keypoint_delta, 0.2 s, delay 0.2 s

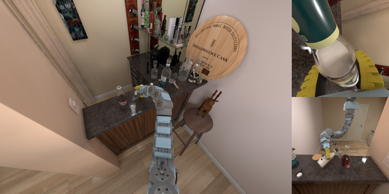R -68 608 599, -59 59 55, -45 -81 38, 58. Base. Head -29 49. Camera 1759, 0 75 66, 100 0 0

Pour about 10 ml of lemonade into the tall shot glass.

R499502496498486517506499502 E500499
